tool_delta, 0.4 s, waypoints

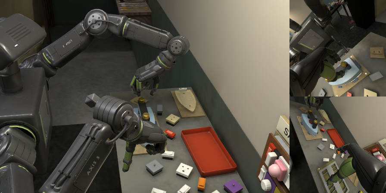R 10 571 590, 0 100 0, 72 0 70, 96, tips 15 -12 123, 23 106 124, 6 106 125, -10 40 66, -21 39 60. L 18 625 981, -1 100 0, 100 1 0, 35, tips 15 -22 124, 24 -72 125, 6 -72 125, -10 -40 66, -21 -39 60. Base. Camera 782, 1 55 84, 100 -3 0

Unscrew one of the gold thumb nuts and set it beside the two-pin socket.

R500500500t500500500i500500500m500500500r500500500l500500500 L508483510501501544501t500500500i500500500m500500500r500500500l500501499 B500500500
